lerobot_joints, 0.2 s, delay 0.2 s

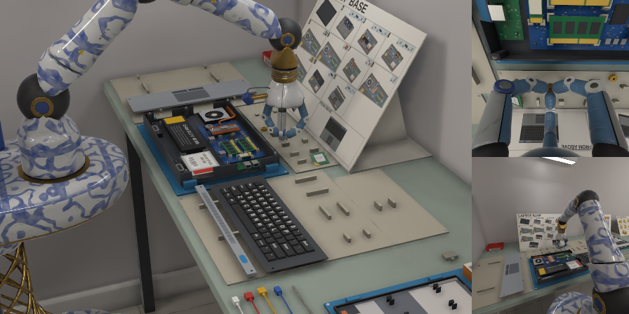R joints 11 38 -2 84 2 59 -74, 576 -113 25, -1 1 -100, 50 87 0, 9, tips 0 -12 132, 10 6 133, -11 6 133. Torso joints 448. Base. Camera -64 -1623 832, 29 84 -46, 94 -34 -3
{"j1.pos": 11.0, "j2.pos": 38.1, "j3.pos": -2.3, "j4.pos": 83.6, "j5.pos": 2.1, "j6.pos": 58.9, "j7.pos": -74.2, "grip.pos": 6, "thumb_x.pos": 0.0, "thumb_y.pos": -12.4, "thumb_z.pos": 132.4, "index_x.pos": 10.2, "index_y.pos": 6.1, "index_z.pos": 132.6, "middle_x.pos": -11.2, "middle_y.pos": 6.2, "middle_z.pos": 132.8, "t1.pos": 448.1, "forward.pos": 0.0, "left.pos": 0.0, "turn_left.pos": 0.0}

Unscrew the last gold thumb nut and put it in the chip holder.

{"j1.pos": 9.8, "j2.pos": 38.9, "j3.pos": -4.1, "j4.pos": 84.5, "j5.pos": 3.3, "j6.pos": 57.1, "j7.pos": -74.4, "grip.pos": 0, "thumb_x.pos": 0.0, "thumb_y.pos": -3.1, "thumb_z.pos": 125.8, "index_x.pos": -1.8, "index_y.pos": 0.0, "index_z.pos": 123.6, "middle_x.pos": 2.9, "middle_y.pos": -1.8, "middle_z.pos": 121.8, "t1.pos": 447.9, "forward.pos": 0.0, "left.pos": 0.0, "turn_left.pos": 0.0}
